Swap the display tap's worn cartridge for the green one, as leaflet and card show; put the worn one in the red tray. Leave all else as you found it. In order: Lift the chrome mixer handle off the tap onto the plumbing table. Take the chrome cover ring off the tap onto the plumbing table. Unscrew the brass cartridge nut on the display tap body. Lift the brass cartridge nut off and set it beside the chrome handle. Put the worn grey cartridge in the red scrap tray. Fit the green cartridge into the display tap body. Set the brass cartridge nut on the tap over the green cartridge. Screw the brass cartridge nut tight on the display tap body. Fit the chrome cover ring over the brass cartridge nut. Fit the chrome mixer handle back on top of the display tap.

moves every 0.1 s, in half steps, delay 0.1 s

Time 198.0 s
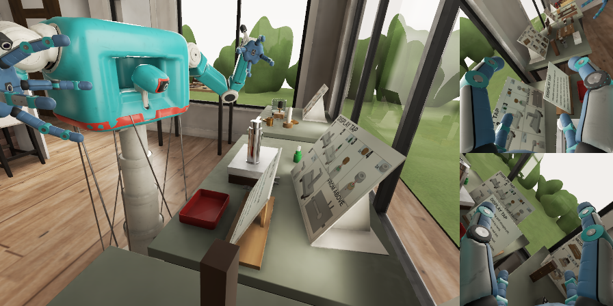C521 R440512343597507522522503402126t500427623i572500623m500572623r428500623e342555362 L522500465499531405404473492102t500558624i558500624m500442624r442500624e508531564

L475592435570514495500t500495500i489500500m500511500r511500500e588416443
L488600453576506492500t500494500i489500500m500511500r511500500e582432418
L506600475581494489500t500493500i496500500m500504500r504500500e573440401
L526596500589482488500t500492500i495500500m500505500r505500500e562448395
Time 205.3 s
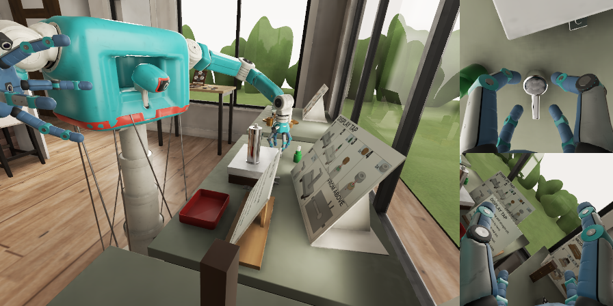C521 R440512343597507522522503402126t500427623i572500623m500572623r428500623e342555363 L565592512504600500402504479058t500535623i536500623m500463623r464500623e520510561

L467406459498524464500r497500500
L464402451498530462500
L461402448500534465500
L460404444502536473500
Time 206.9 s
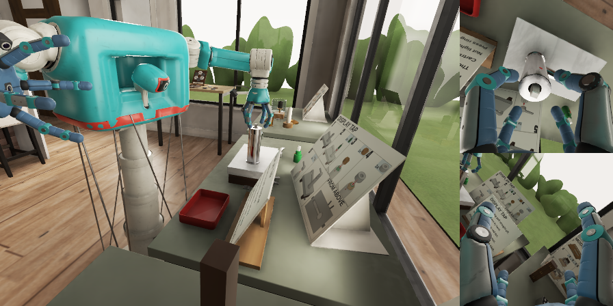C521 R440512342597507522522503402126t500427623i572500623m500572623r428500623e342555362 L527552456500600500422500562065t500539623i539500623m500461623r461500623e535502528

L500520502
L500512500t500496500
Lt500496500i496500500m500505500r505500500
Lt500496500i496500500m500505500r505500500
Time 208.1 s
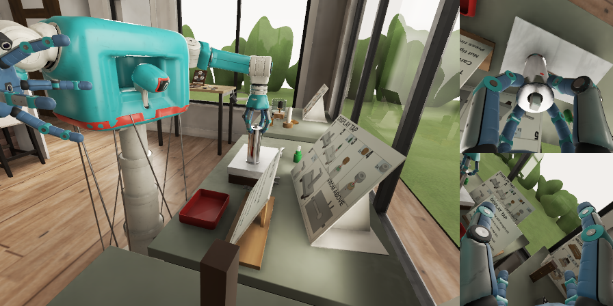C521 R440512343597507522522503402126t500427623i572500623m500572623r428500623e342555362 L527556457500600500422500562044t500528623i530500623m500471623r473500623e534505528

L498494500t500463474i450500457m500549456r547500458
L498486500i451500457
L500474498t500466475r545500459
L500466498t500466476r545500460
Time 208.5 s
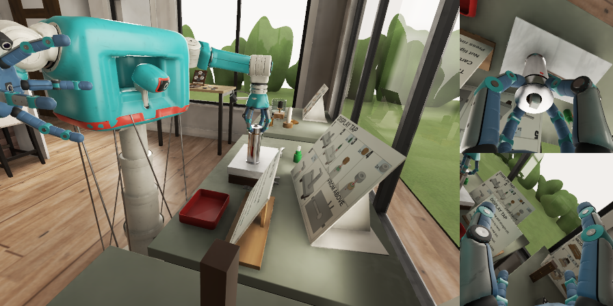C521 R440512343597507522522503402126t500427623i572500623m500572623r428500623e342555362 L527555457500600500422500562040t500525621i529500622m500472622r475500621e534505529

L500464500r545500461
L498462502
L485464494495498495500
L464470479486494486500
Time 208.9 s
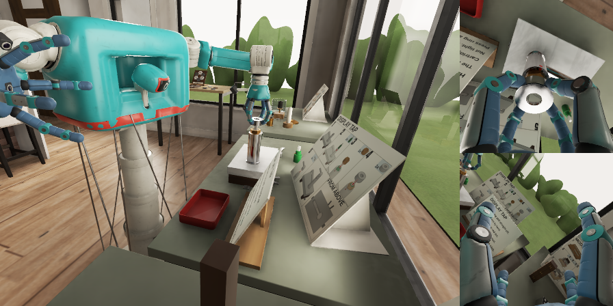C521 R440512343597507522522503402126t500427623i572500623m500572623r428500623e342555362 L527547456501600499422501562040t500525621i529500622m500472622r475500621e535501528

L444496469476488480500
L431530461466484477500
L429560459463480482500
L437578464464478490500
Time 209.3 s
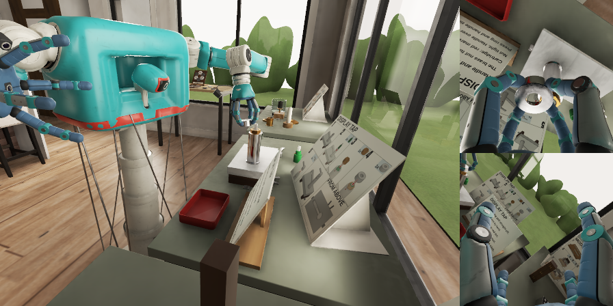C521 R440512343597507522522503402126t500427623i572500623m500572623r428500623e342555362 L515550448517597480418525551040t500525621i529500622m500472622r475500621e535504525

L449586472471478499500
L458592478483478507500
L464598479496476513500t500467477i451499457m501549456r545499462
L468598479511476518500i451499457m501549456r545499462
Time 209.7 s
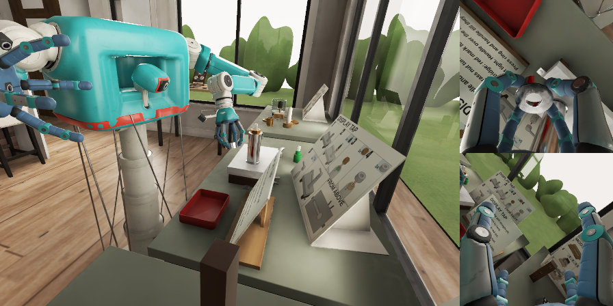C521 R440512343597507522522503402126t500427623i572500623m500572623r428500623e342555362 L504570442521592468410531531040t500525621i529500622m500472622r475500621e531523522

L468598479522478525500i451499457m501549456r545499462
L470598478531480527500i451499457m501549456r545499462
L473592482534484525500i451499457m501549456r545498462
L479576485529488518500i451499457m501549456r545498462
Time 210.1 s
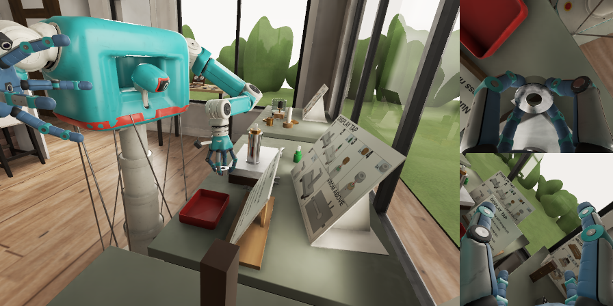C521 R440512343597507522522503402126t500427623i572500623m500572623r428500623e342555362 L497593437506599488402508519040t500525621i529500622m500472622r475500621e524536511

L489556492518492509500i451498457m502549456r545498462
L496532499507498503500i451498456m502549455r545498461
L500514502i451498456m502549455r545498461
L500504500i451498456m502549455r545498462
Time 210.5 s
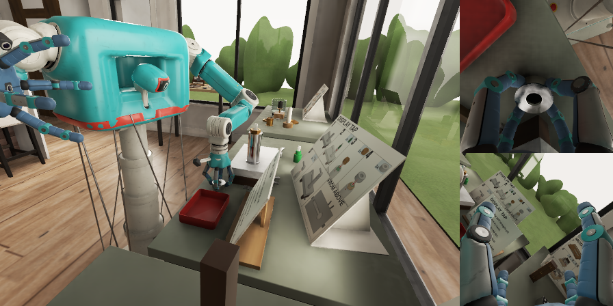C521 R440512343597507522522503402126t500427623i572500623m500572623r428500623e342555362 L495604436500600500401500515040t500525621i529500622m500472622r475500621e519541503

Li451498457m502549456r545498462
Li451498457m502549457r545498462
Li451498456m502549456r545498462
L500500500t500481491i468498484m502532484r528498486
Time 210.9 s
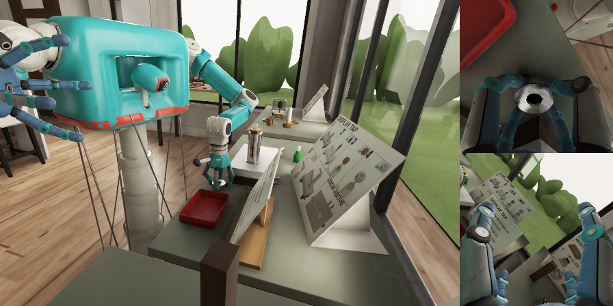C521 R440512343597507522522503402126t500427623i572500623m500572623r428500623e342555362 L495604436500600500401500515040t500525621i529500622m500472622r475500621e519541503

L500498500500498500500t500501500i499500500m500501500r501500500
L500496500t500501500i501500500m500499500r499500500
Lt500502500i502500500m500498500r498500500
L500482502t500502500i502500500m500497500r498500500e502502502
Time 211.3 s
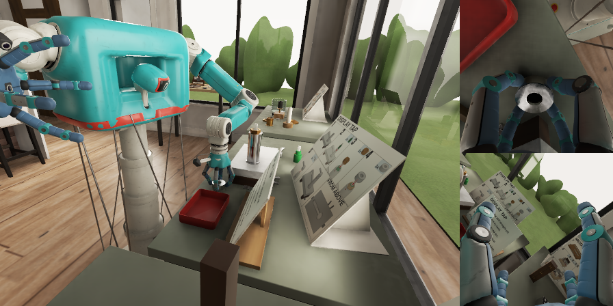C521 R440512343597507522522503402126t500427623i572500623m500572623r428500623e342555362 L495603436500600500401500514045t500528622i531500623m500469623r473500622e519541503

L500454502t500508500i507500500m500493500r491500500
L503432504493504497500t500511501i509500500m500491500r488500500
L511422508482512491500t500508501i506500500m500494500r490500500
L519414515473522482500
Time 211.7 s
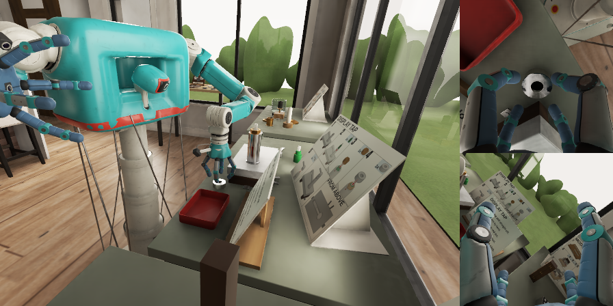C521 R440512342597507522522503402126t500427623i572500623m500572623r428500623e342555362 L495593436502600496401503517060t500536622i538500623m500463623r464500622e522539504

L528402520467532473500t500502500
L532396525471538470500t500501500r499500500e532442562
L532396525481542469500r500500501
L536398525494542473500t500496501i495500501m500505500r504500501
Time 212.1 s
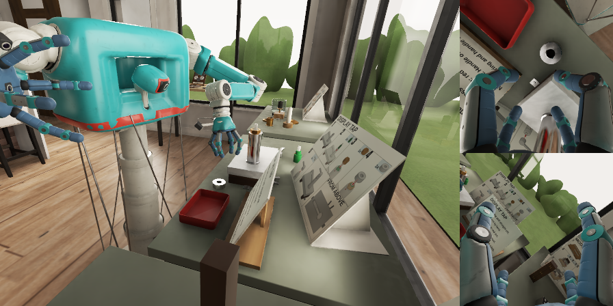C521 R440512343597507522522503402126t500427623i572500623m500572623r428500623e342556362 L502572441518594471412528538064t500539623i539500623m500461623r461500622e529527516

L540398524509542478500
L549404529522542488500t500496500i495500500r505500500
L560412535534542499500i499500500m500501500r502500500
L570434541540540510500t500490497i485500496m500514496r515500496
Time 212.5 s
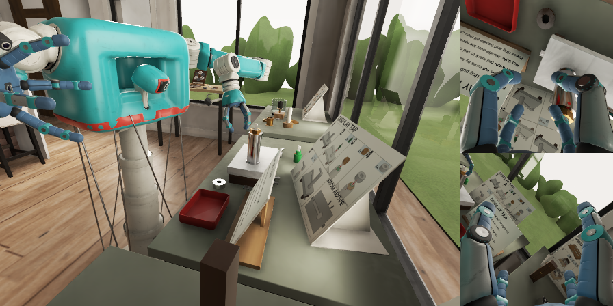C521 R440512342597507522522503402126t500427623i572500623m500572623r428500623e342556362 L512550447521594473433534567056t500535623i534500623m500466623r465500623e535507524

L578462546542536522500t500498500i498500500m500502500r503500500
L565502540536528525500t500491498i485500496m500514496r514500496
L536542523523520519500t500503502i505500502m500496502r496500502
L511558508512512510500i505500501
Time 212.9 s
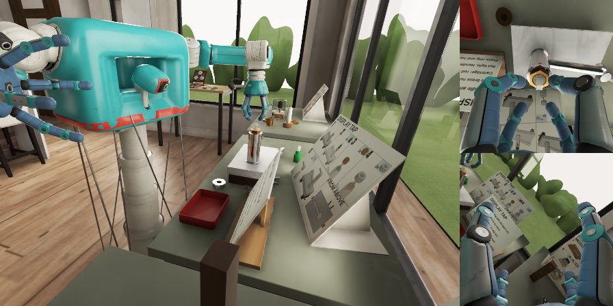C521 R440512343597507522522503402126t500427623i572500623m500572623r428500623e342556362 L527546456503600497450504586040t500528622i525500621m500474621r474500621e535495529

L500548502m500493502r493500502
L498530500t500497499i496500499m500503499r504500499
L498514500t500485494i478500492m500521492r521500492
L498508500t500495499i494500499m500506499r506500499
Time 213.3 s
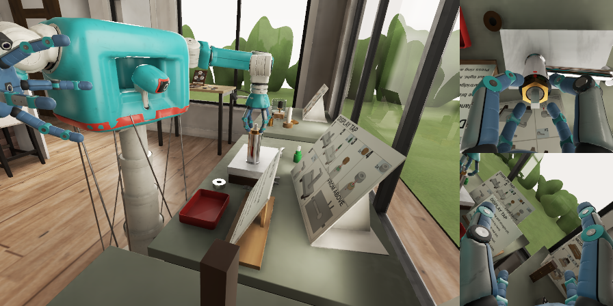C521 R440512343597507522522503402126t500427623i572500623m500572623r428500623e342556362 L527556457500600500453500588045t500530623i529500623m500471622r471500623e535500528

L498506500t500483494i479500490m500522490r522500490
L498506502t500505503i505500503m500495503r494500503
L498508502t500506503i506500503m500494503r493500503
L498510502t500507503i507500503m500492503r491500503
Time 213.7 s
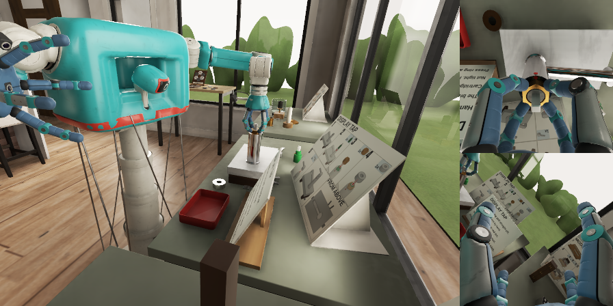C521 R440512343597507522522503402126t500427623i572500623m500572623r428500623e342556362 L527557456500600500453500588033t500523622i524500622m500477622r477500622e535501528

Lm500494502r495500501
Lt500500499i506500502r499500500
Lt500499499m500494502
Li507500502m500493502r502500499
L500500502i508500503r502500500
L500490502m500492503r501500500
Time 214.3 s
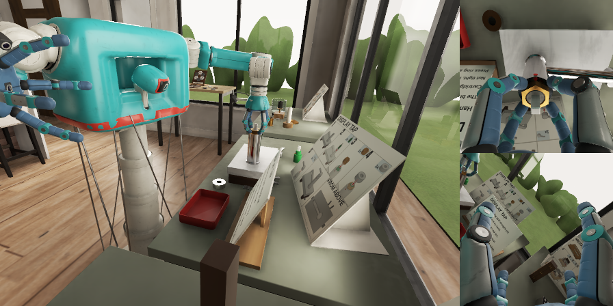C521 R440512343597507522522503402126t500427623i572500623m500572623r428500623e342556362 L527557456500600500453500588039t500528623i525500622m500475622r472500623e535501528

L498488500t500496500i498500501m500504500r505500500
Li493500499r505500500
Lt500496500i491500498m500509498r505500500
L500498500t500496500i492500499m500507499r505500500
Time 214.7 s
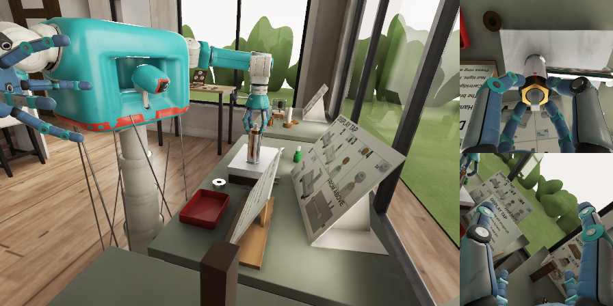C521 R440512343597507522522503402126t500427623i572500623m500572623r428500623e342556362 L527556457500600500453500588039t500525623i527500624m500473624r475500623e535501528

Lt500496501m500501500r505500500
Lt500497500i499500499m500501499r501500499
Lt500486493i478500489m500522489r522500489
Lt500474483i462500473m500539473r538500473
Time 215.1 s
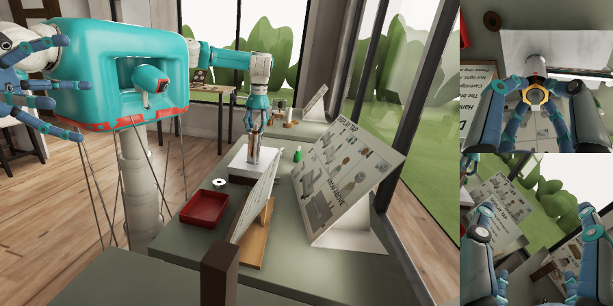C521 R440512343597507522522503402126t500427623i572500623m500572623r428500623e342556362 L527556457500600500453500588033t500522624i523500624m500476623r477500624e535501528

Lt500472480i459500468m500541469r541500468
Lt500478486i466500477m500534478r534500477
Lt500478486i465500476m500535477r534500476
L500494502t500477486i464500475m500536476r535500475
Lt500476485i464500474m500536475
Lt500475484i462500472m500538473r537500472
Lt500472480i459500466m500541467r540500466
Lt500469477i456500461m500544462r543500461
L500494500500498500500t500468475i455500458m500545459r544500458
L500494500500484500500r544500459
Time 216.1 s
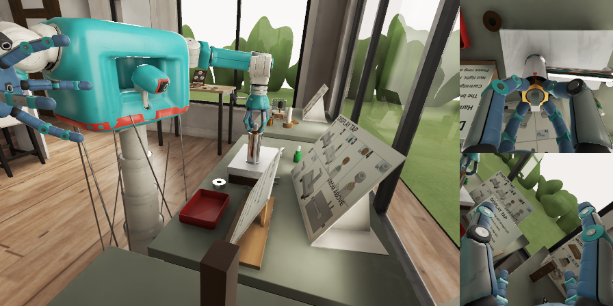C521 R440512342597507522522503402126t500427623i572500623m500572623r428500623e342556362 L527556457500600500453500588028t500520622i521500622m500478622r480500622e535501528

L500492500500466500500
L500492500500434500500
L500494500500406498500
L502492502500394498500
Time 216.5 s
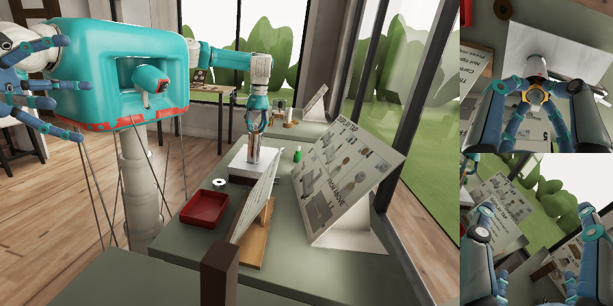C521 R440512343597507522522503402126t500427623i572500623m500572623r428500623e342556362 L527556456500600500424500565028t500520622i521500622m500478622r480500622e535501528

L502492502500392498500
L502494502500392498500
L502494502500392498500
L502494502500390498500
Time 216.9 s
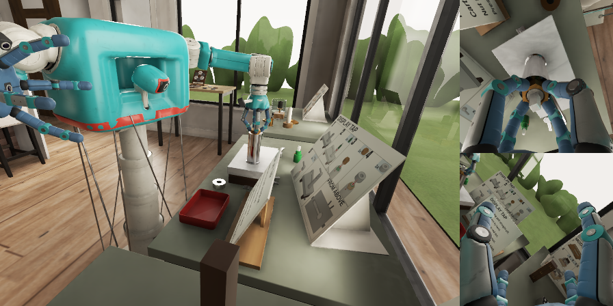C521 R440512342597507522522503402126t500427623i572500623m500572623r428500623e342556362 L527556456500600500401500489028t500520622i521500622m500478622r480500622e535503528

L503494504500390498500
L503494504500392498500
L503494504500392498500
L503494504500390498500
